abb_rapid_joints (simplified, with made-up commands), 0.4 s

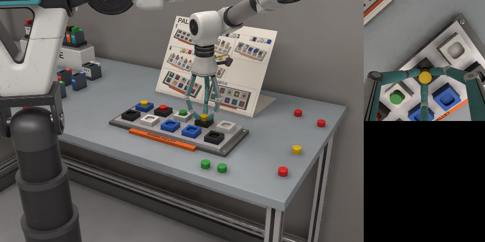R joints 18 92 -48 109 -99 62 39, 324 -453 50, 0 0 -100, -95 31 0, 21, tips 0 -15 199, 15 9 200, -16 9 199. Torso joints 454. Base. Camera -938 -256 675, 89 -9 -45, -11 -99 -2
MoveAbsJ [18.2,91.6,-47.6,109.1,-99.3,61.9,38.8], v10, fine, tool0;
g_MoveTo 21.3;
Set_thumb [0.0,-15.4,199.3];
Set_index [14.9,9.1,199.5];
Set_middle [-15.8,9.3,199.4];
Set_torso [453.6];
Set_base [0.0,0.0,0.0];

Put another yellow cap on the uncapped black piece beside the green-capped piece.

MoveAbsJ [18.3,92.0,-47.5,109.4,-98.9,61.9,38.7], v10, fine, tool0;
g_MoveTo 26.5;
Set_thumb [0.0,-18.5,199.3];
Set_index [17.8,10.5,199.6];
Set_middle [-18.7,10.6,199.6];
Set_base [-0.2,0.0,0.0];
